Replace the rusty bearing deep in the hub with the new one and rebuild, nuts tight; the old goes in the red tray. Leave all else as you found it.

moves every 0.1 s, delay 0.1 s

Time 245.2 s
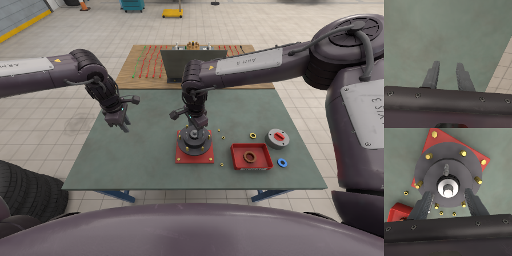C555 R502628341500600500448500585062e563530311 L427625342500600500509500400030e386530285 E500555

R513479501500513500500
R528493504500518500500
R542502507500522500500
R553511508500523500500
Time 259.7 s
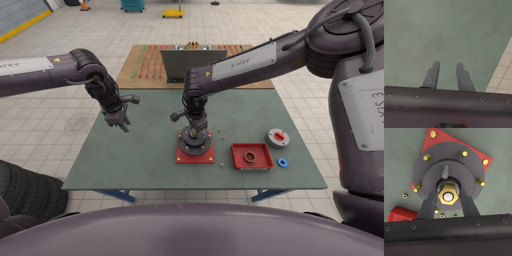C555 R502634341500600500441500581042e557522309 L427625342500600500509500400030e386530285 E500555

R501500499500495500460
hold
hold
R501499498500500500468
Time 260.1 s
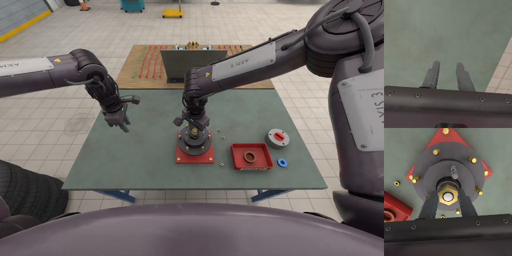C555 R502635342500600500427500568032e556522309 L427625342500600500509500400030e386530285 E500555

hold
hold
R501499498500513500500
R501499498500536500500
R501499498500552500500
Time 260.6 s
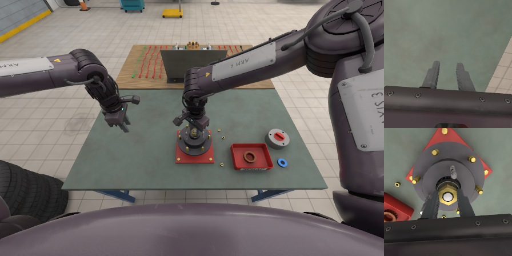C555 R502635341500600500432500574031e556522309 L427625341500600500509500400030e386530285 E500555

R501499498500557500500
R501499498500558500500
R501499498500558500500
R501499498500557500500
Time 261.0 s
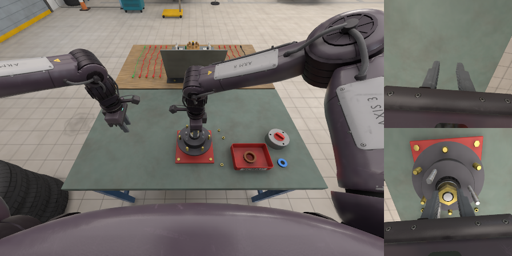C555 R502635341500600500508500600031e561529311 L427625341500600500509500400030e386530285 E500555

R501499499500557500500
R501499499500558500500
R501499499500558499500e502513502
R501499499500557499500e498504501
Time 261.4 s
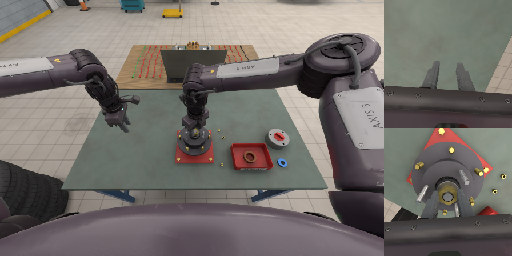C555 R502635341499600500582500558031e565537312 L427625341500600500509500400030e386530285 E500555

R501499499500557499500e498499500
R501499499500557499500e498499500
R502499499500557499500e496501501
R502499499500557499500e497502501
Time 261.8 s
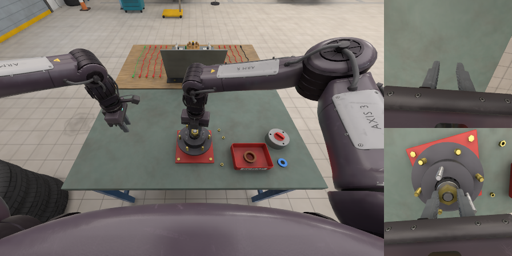C555 R502634341499600500597501475031e565538313 L427625342500600500509500400030e386530285 E500555

R502499499500558500500e497498500
R502499499499558500500e497499500
R502499499499558499500e495502501
R502499498500557500500e497505501
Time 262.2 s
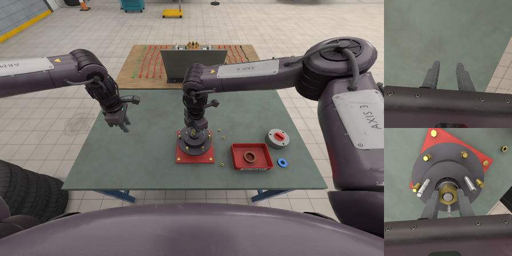C555 R502635342499600501543501410031e565538313 L427625342500600500509500400030e386530285 E500555

R502499498500558500500e496503501
R502499498499558500500e497498500
R502499498500557500500e498500500
R502499498499557500500e498500500
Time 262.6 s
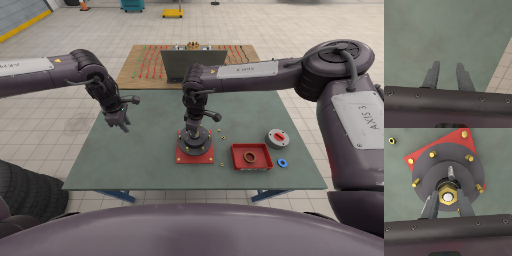C555 R502635341500600501458500409031e565538313 L427625342500600500509500400030e386530285 E500555

R502499498499558500500e498503501
R502499498500545500500
R502499498500521500500
hold
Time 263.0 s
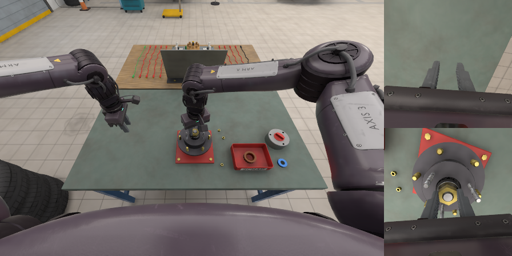C555 R502635341500600501406500466031e566540313 L427625342500600500509500400030e386530285 E500555

hold
R502499498500500500511
hold
hold
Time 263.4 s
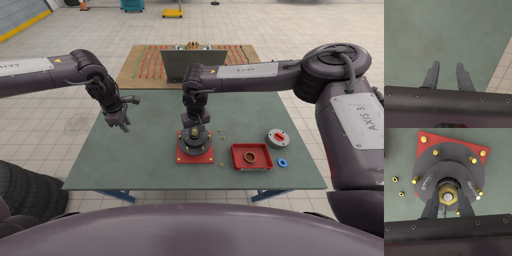C555 R502635341500600501404500471031e566540313 L427625341500600500509500400030e386530285 E500555

hold
hold
hold
R500500499500495500500
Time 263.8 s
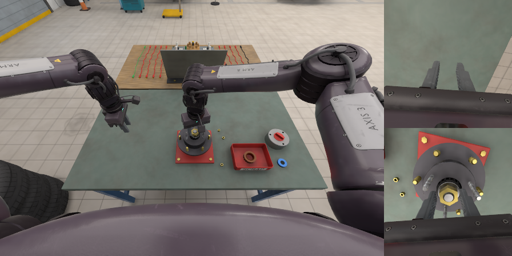C555 R502635341500600500404500471042e566540313 L427625342500600500509500400030e386530285 E500555

R500500499500475500500
R500499499500454500500e493488499
R501499498500445500500
R501499498500443500500e492485498
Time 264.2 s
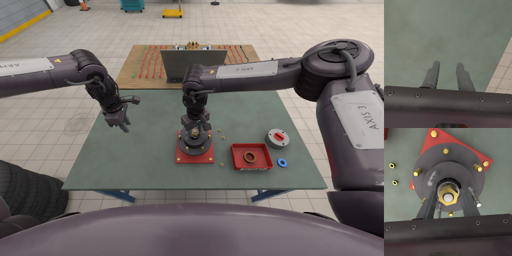C555 R502635341500600500421500439042e564537313 L427625342500600500509500400030e386530285 E500555

R501499499500442500500
R501499499500443500500e491484497
R501499499499443500500
R501499499500443500500
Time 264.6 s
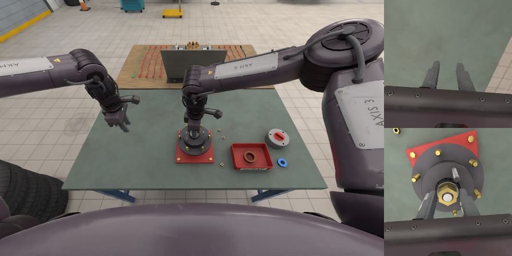C555 R502635341500600500496500400042e561530311 L427625342500600500509500400030e386530285 E500555

R501499499500443501500e489485496
R501499499500443500500
R501499499500442500500e493494498
R501500498500443500500e500502501
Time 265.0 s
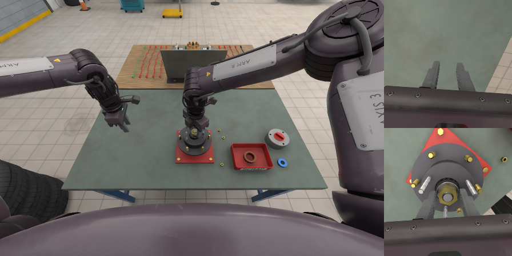C555 R502635342500600500574500433042e557523310 L427625342500600500509500400030e386530285 E500555

R502500499500443501500e501505502
R502499499500443501500e499501500
R501499499500443500500e497500500
R500499499500442500500e497502501
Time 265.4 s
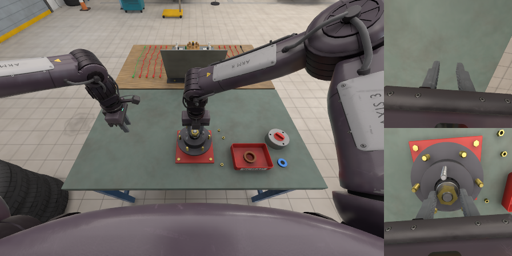C555 R502635341500600500599500513042e557523309 L427625342500600500509500400030e386530285 E500555

R500499499500442500500e499503501
R501499499500443500500e499501500
R502499499500443501500e498500500
R501499498500443501500e499501501
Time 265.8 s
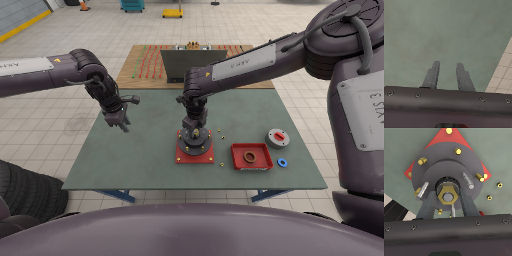C555 R502635342500600500553500585042e557523309 L427625342500600500509500400030e386530285 E500555

R501500498500443500500e498502501
R501500499500443500500e496500500
R501499499500442500500e497501500
R501499499500446500460
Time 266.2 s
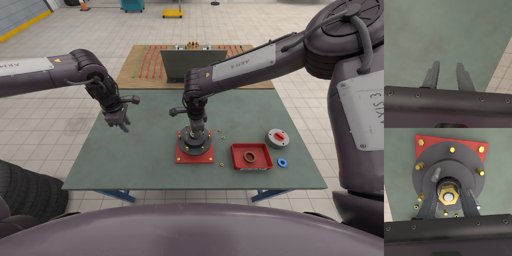C555 R502635341500600500470500595042e557522309 L427625342500600500509500400030e386530285 E500555

R502500499500467500460
R501499499500489500460
hold
R501499499500500500466
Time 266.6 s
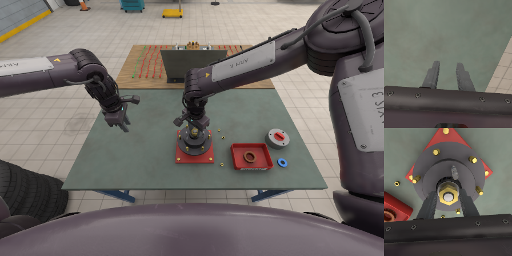C555 R502635341500600500427500568034e555521309 L427625342500600500509500400030e386530285 E500555

hold
R502499499500504500500
R502499499500524500500
R502499499500546500500
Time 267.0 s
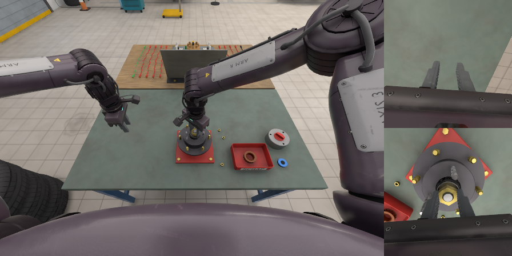C555 R502635341500600500428500570031e556521309 L427625342500600500509500400030e386530285 E500555

R502499499500556500500
R502499499500557500500
R502499498500557500500
R502499498500558500500
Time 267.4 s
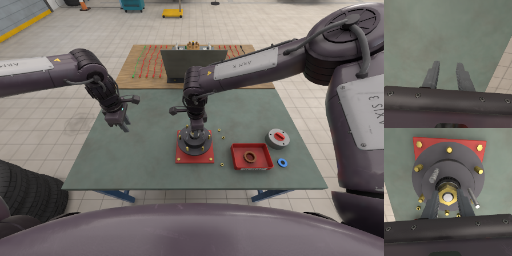C555 R502635341500600500497500600031e560528311 L427625342500600500509500400030e386530285 E500555

R502499498500558500500
R502499498500557500500
R501499498500557500500
R501499498500557499500e501512502
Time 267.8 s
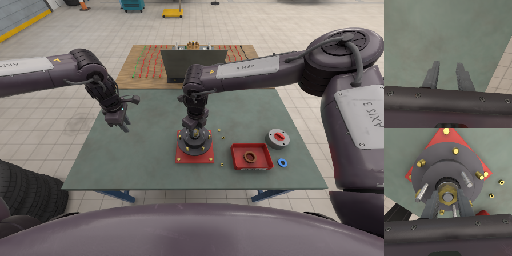C555 R502635341499600500575500566031e565535312 L427625341500600500509500400030e386530285 E500555

R502499498500558500500e497504501
R502499498500557500500e496503501
R502499498500557499500e495502501
R502499498500558500500e496498500
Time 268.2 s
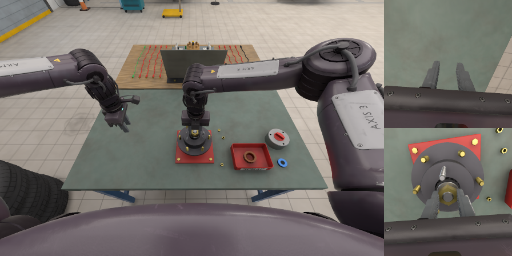C555 R502635341499600500599501486031e566539313 L427625341500600500509500400030e386530285 E500555

R502499498500558500500e495502501
R501499498500557499500e494501501
R501499498500557500500e495502501
R501499498500557500500e497499500
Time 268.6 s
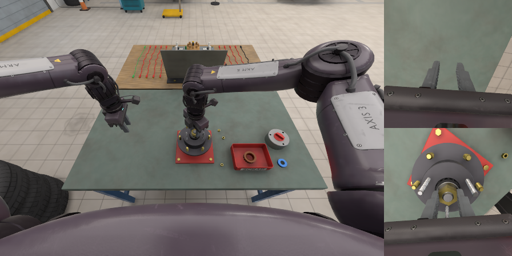C555 R502635341500600501552501415031e565539313 L427625342500600500509500400030e386530285 E500555

R501499498499557500500e496503501
R501499498499558500500e496503501
R501499498500558500500e498499500
R501499498500557500500e498500500
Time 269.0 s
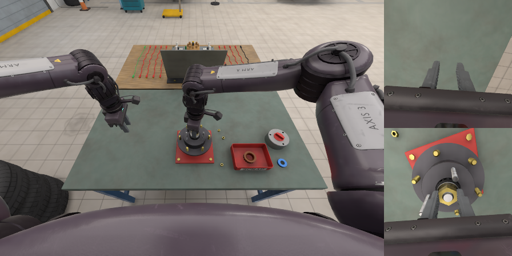C555 R502635341500600501468500405031e565539313 L427625342500600500509500400030e386530285 E500555

R501499498499557500500e498500500
R501499498500553500500e497503501
R501499498500533500500
R502499498500512500500
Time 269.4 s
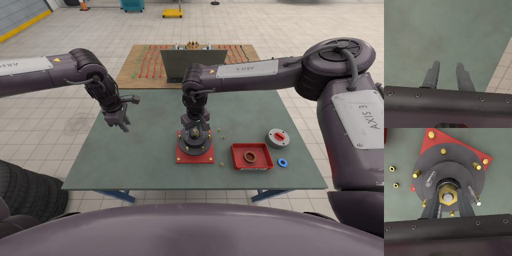C555 R502635341500600500408500461031e565539313 L427625341500600500509500400030e386530285 E500555

hold
hold
R501499498500500500511
hold
hold
